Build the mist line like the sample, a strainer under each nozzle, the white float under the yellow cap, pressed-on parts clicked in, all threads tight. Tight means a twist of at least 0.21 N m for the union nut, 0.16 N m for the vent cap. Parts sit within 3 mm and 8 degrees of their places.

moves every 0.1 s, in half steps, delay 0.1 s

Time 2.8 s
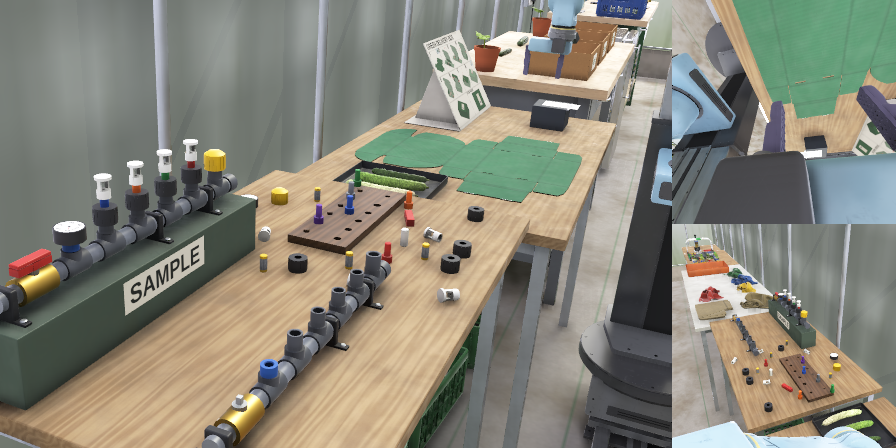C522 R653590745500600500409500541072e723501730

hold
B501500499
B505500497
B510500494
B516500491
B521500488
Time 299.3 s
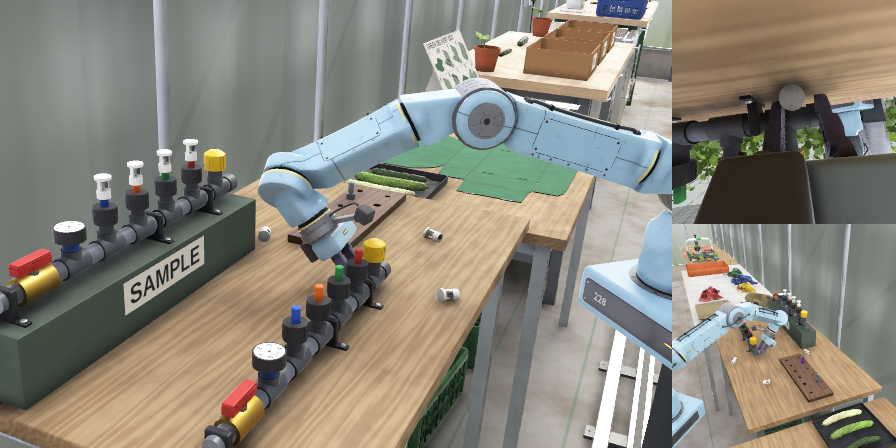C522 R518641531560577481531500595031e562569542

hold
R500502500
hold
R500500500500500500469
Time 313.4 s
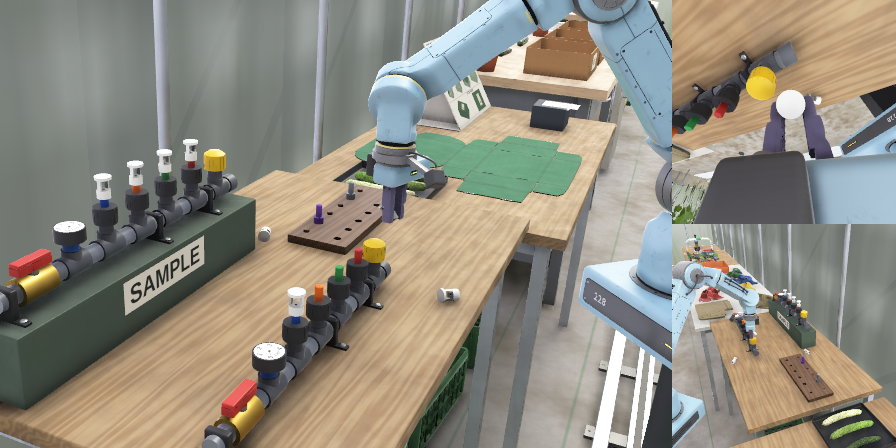C522 R527612530497600500565502576017e597518535

R442490398529500531500
R440488396527500533500
R442488398527500533500
R444488396529498533500
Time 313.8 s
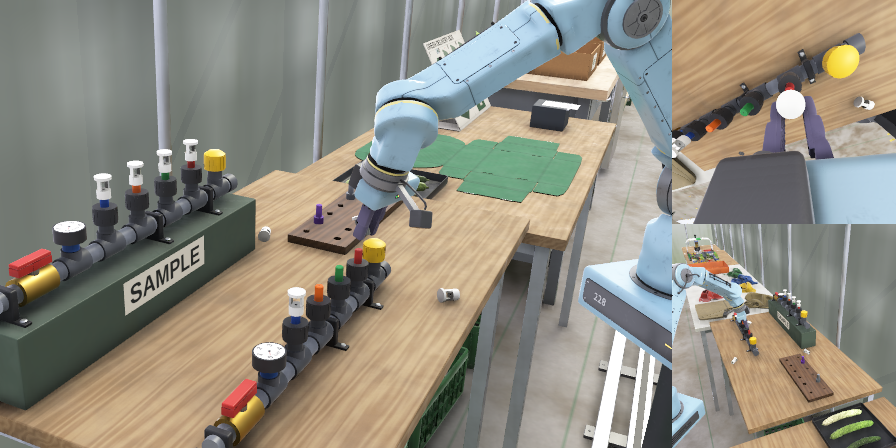C522 R514610508473594521564501576017e599523513

R444494398529498531500
R446498406525500529500
R455508422521500525500
R468516441517500519500
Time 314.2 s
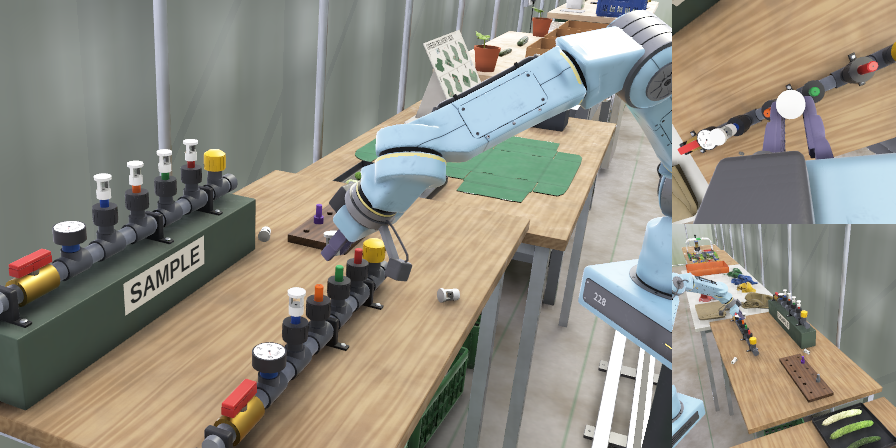C522 R502608486453580538564500577017e599537490

R481520467510500512500
R492520488504500506500
R498514498
hold
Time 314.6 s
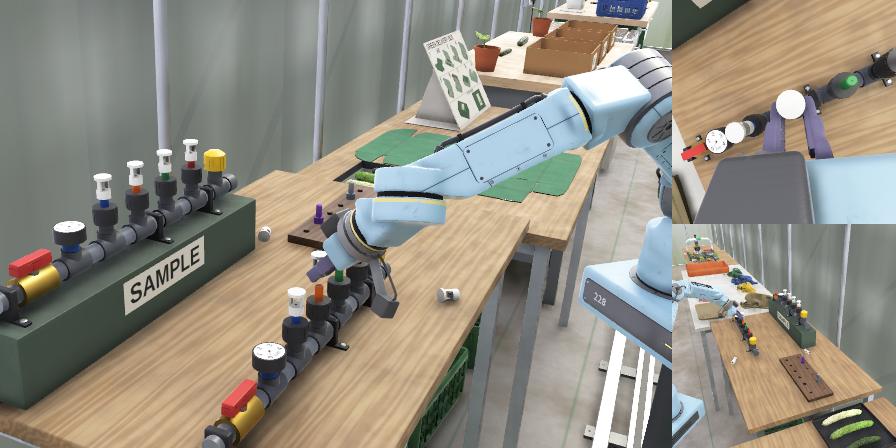C522 R498613479447573543564500577017e599548481

hold
hold
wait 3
R500510500502500498500
R502520500504500498500
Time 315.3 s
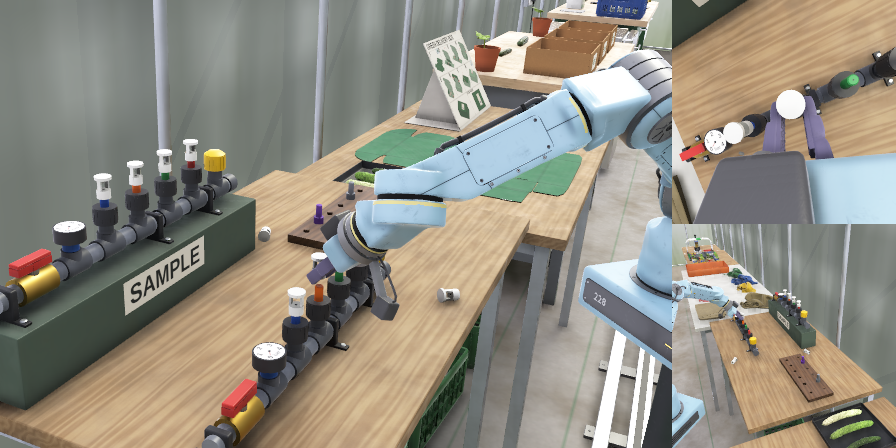C522 R498613479448573544564500577017e599548481

R502524500504500500500
R502522500
R500520500
R500526500
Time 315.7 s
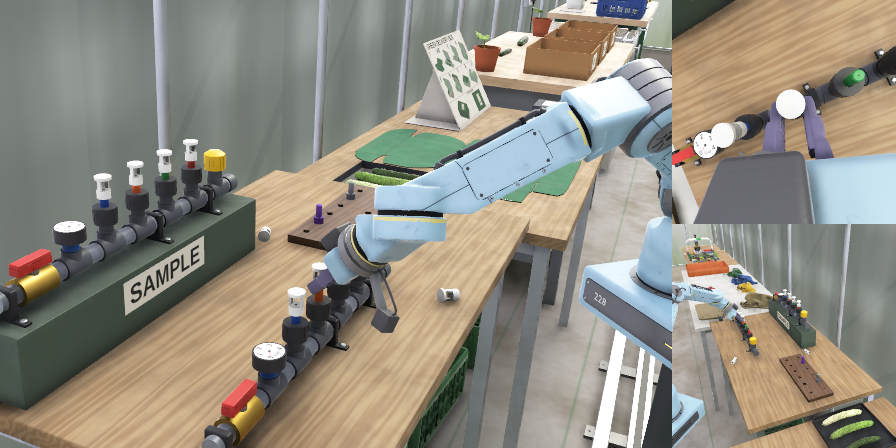C522 R499617479448572545564498577017e598551479

R500520500
R500522502
R500524502
hold
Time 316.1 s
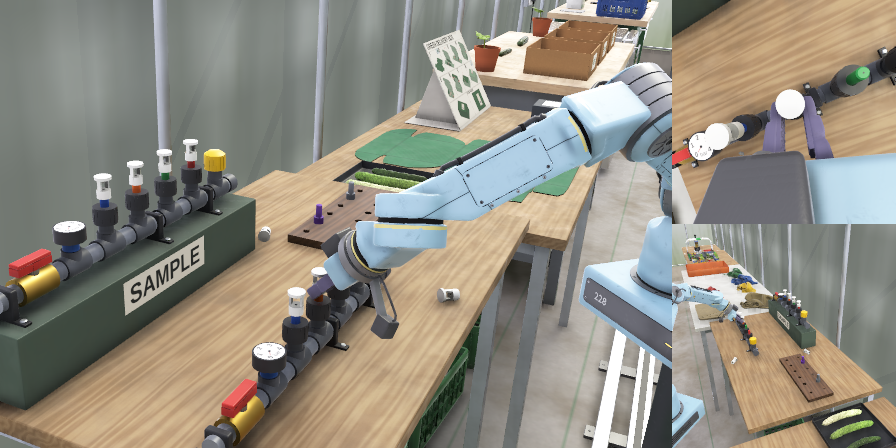C522 R499618479447572545564498577017e598552478

hold
R500516502
R500510502
R500504502
R500500502
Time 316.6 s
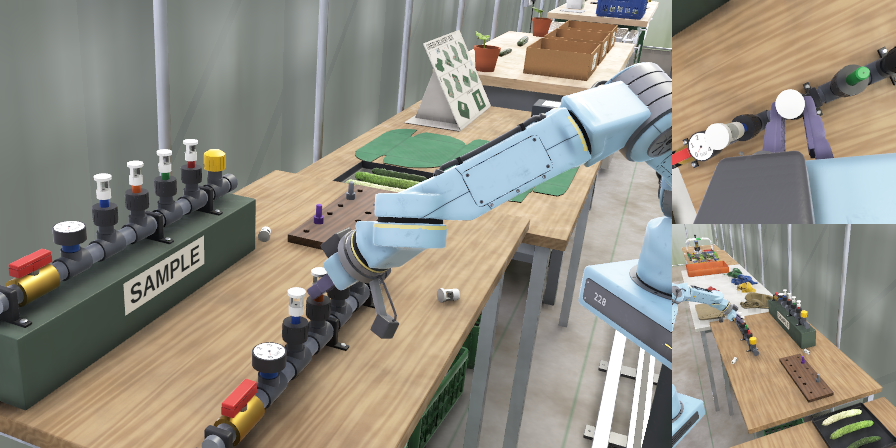C522 R499618479447572545564498577017e598552478

R500498500
hold
hold
R500498502500500498513
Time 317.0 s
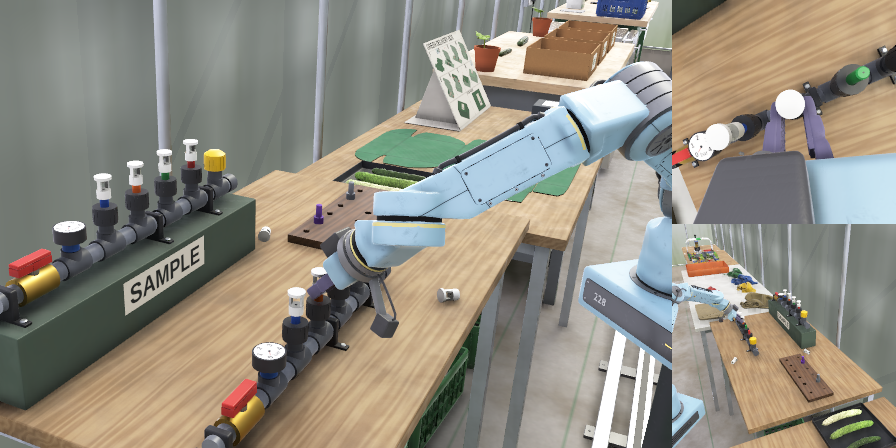C522 R499618479448572545564498577017e598551479

hold
hold
hold
R504494498
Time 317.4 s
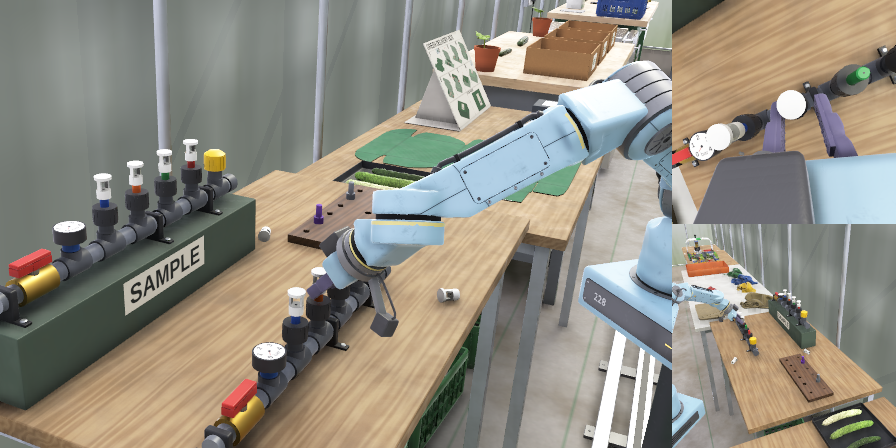C522 R499618479448573545564498577031e598551479

R508486492
R515466483
R521444473
R534442493501494486500
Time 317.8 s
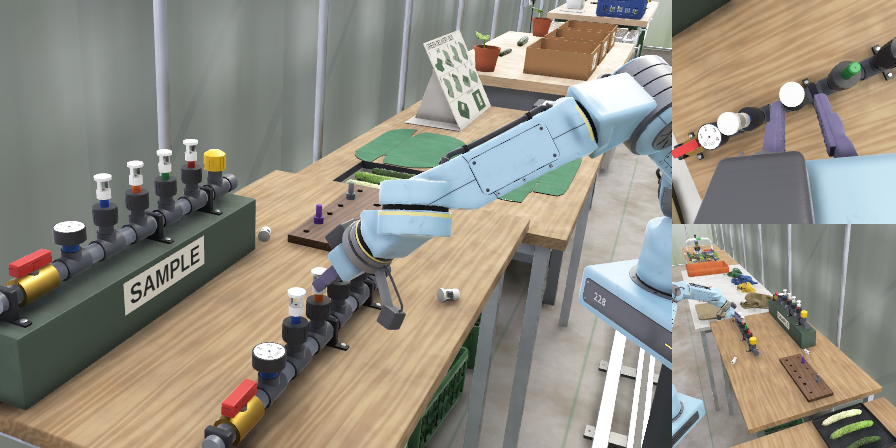C522 R501613477448573545564498577031e600549479

R553460534504484460500
R567482567506474442500
R575502579503468432500
R581516579499466428500
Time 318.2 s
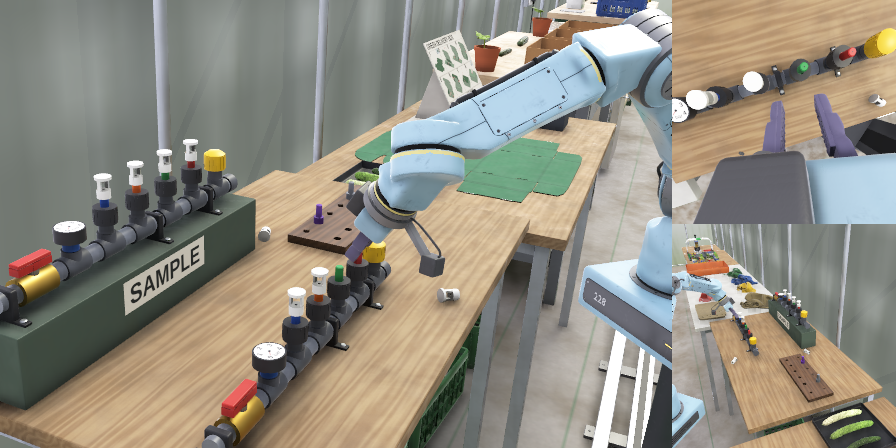C522 R513606485468585541548477585031e602536488

R581520581495464428500
R583520583491462428500
R583520581485462429500
R583526579481462431500
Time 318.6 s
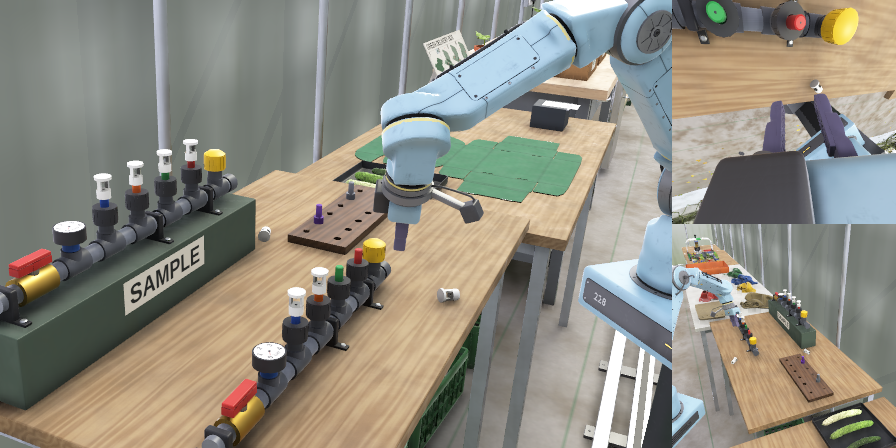C522 R531610502506594533506467594031e599527505

R581534579477464433500
R573548571476468441500
R558566558478474453500
R544574540483482465500
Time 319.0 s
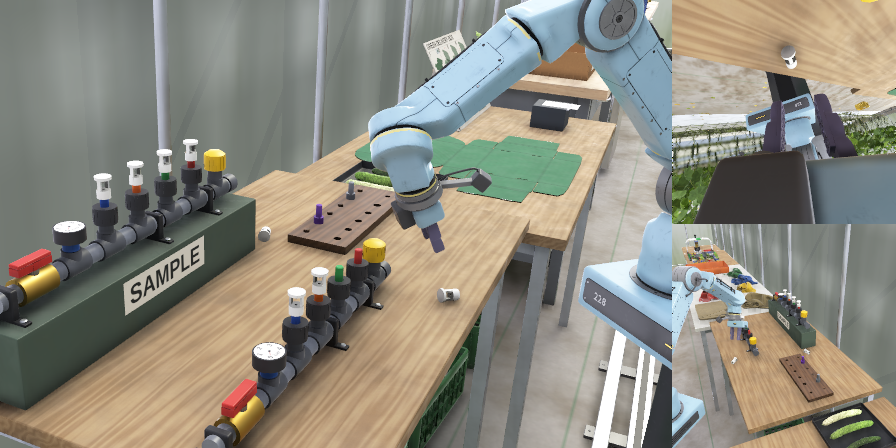C522 R548618518542588524470489595031e593526519

R525570523489492480500
R512556512496496490500
R504536504
R500520500
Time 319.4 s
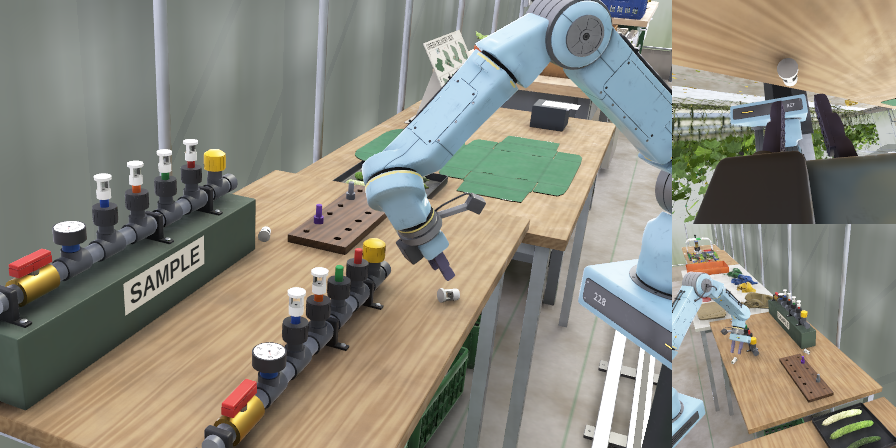C522 R553632523552583521463500593031e585533522

hold
R500502500
hold
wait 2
R506508502
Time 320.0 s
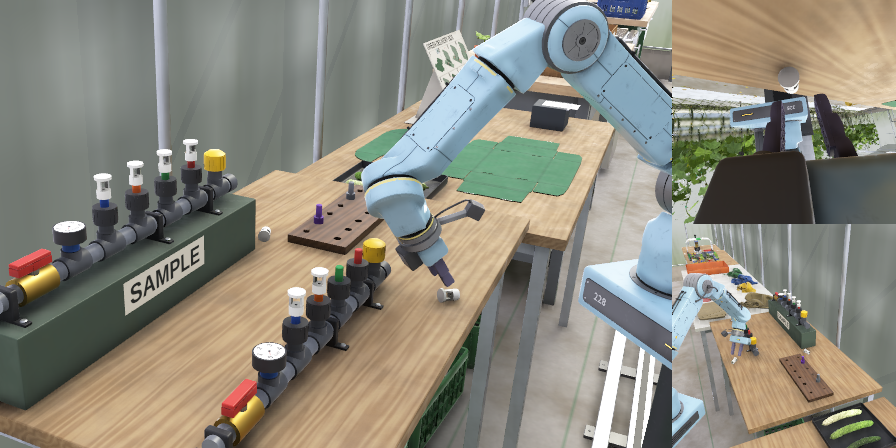C522 R553634523552583521463500593031e584534522

R512518502500502500500
R518530503
R522536507
R518528509
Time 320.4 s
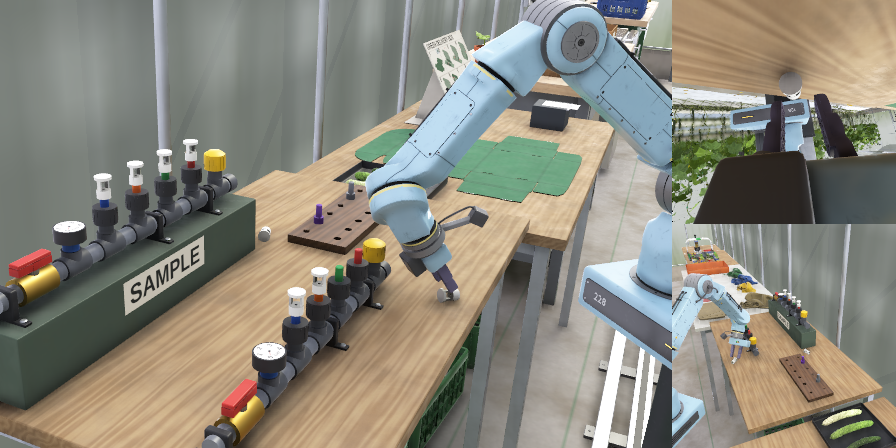C522 R555638523552583520464500593031e583535522

R510518508
R506508504
R502502502
R500500500
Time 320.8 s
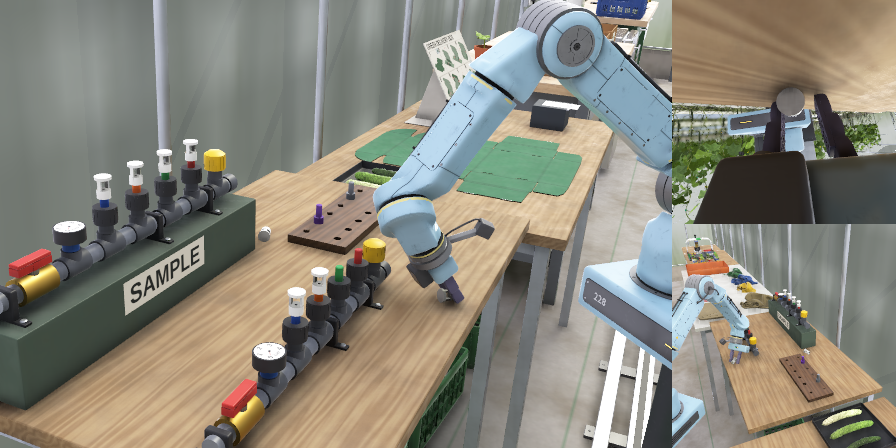C522 R558642525552583520464500593031e582536522

hold
hold
hold
hold
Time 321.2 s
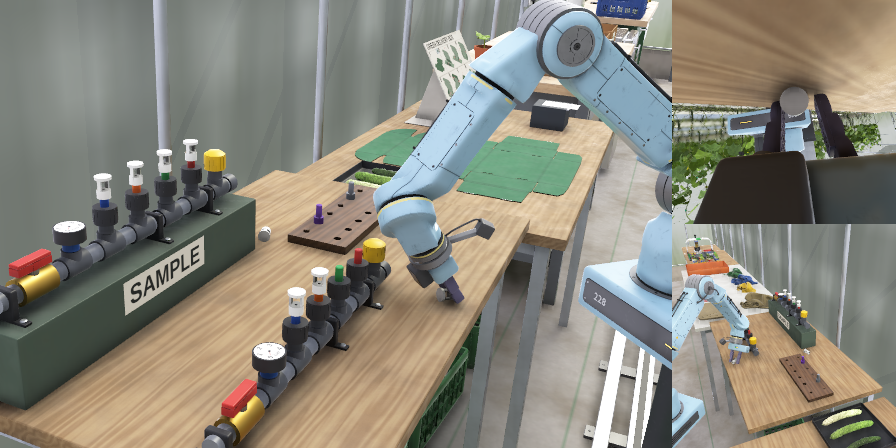C522 R558642525552583520464500593031e582536522

hold
hold
hold
hold
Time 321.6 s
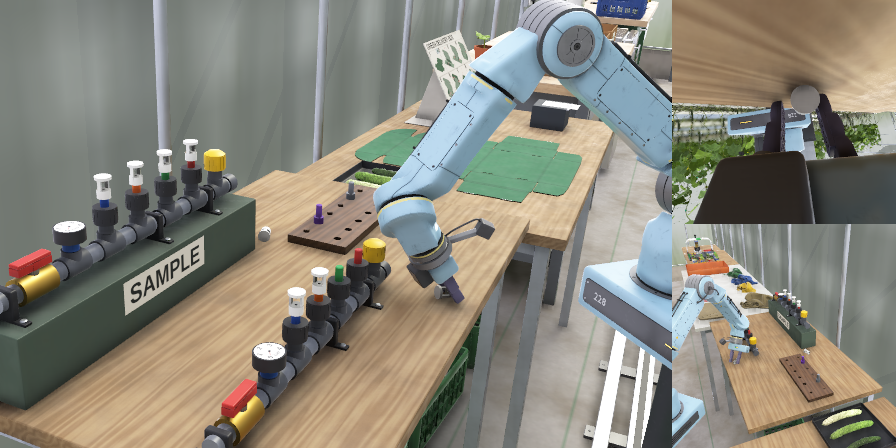C522 R558642525552583520464500593031e582536522

R500500500500500500469
hold
hold
hold
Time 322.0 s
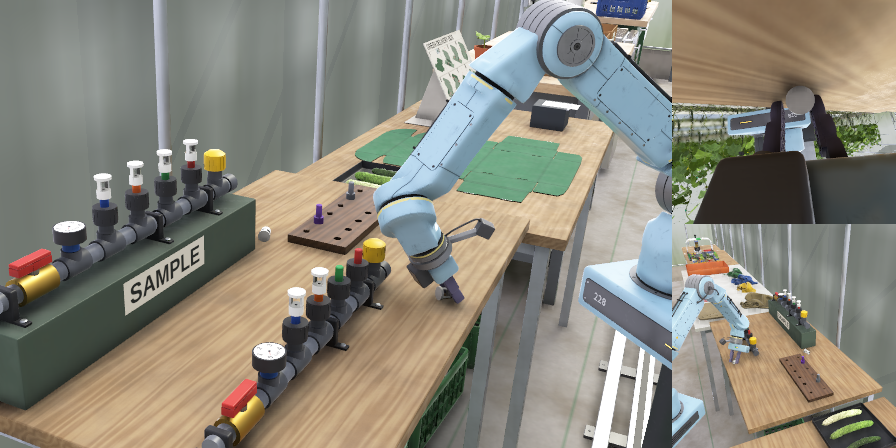C522 R558642525552583520464500593020e582536522

hold
hold
hold
R500490500
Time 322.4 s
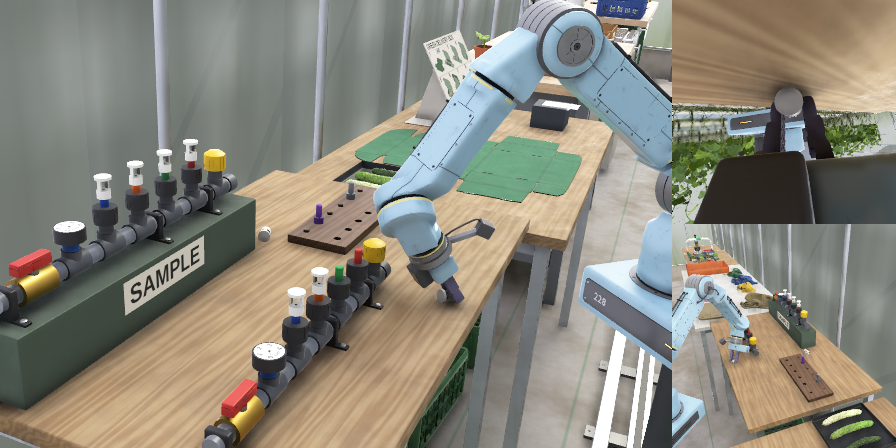C522 R558642525552583520464500593018e582536522

R500478500
R498454500500502502500
R494428498502502504500
R484408491510508512500
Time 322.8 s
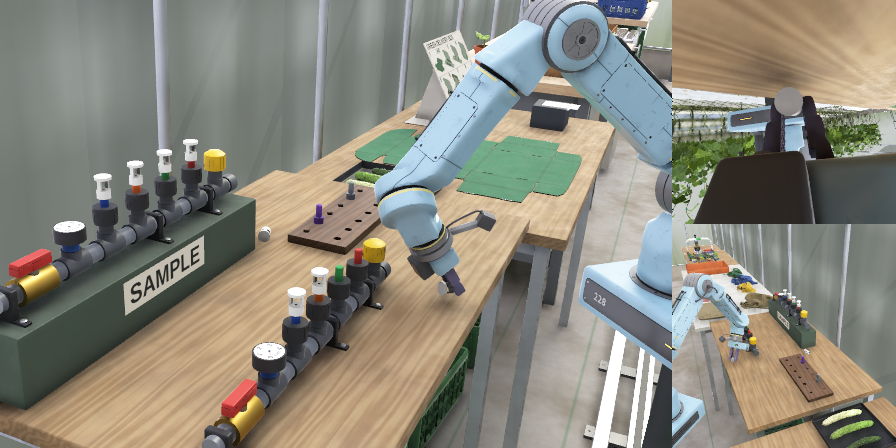C522 R558637525552583520464500593018e585533523

R471398483519514521500
R453408474527522537500
R435426464534532551500
R424454457536538559500
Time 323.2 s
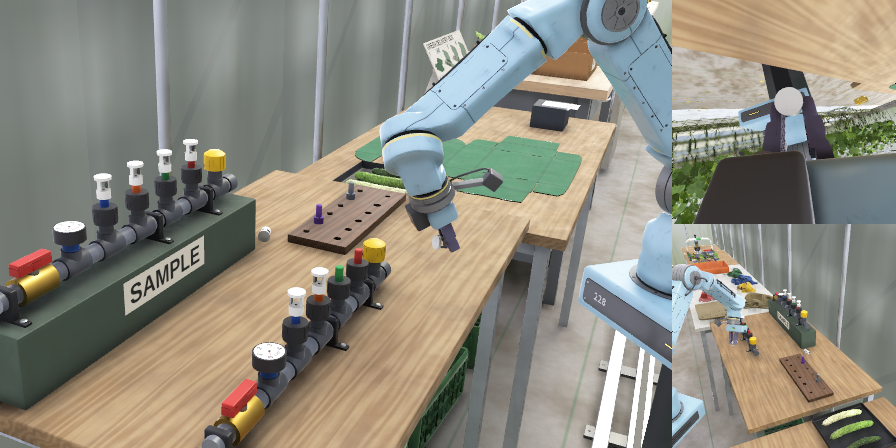C522 R550614520536589528480478595018e598522517

R422476457534540563500
R422490457529540567500
R422498457525538569500
R422500457521538571500
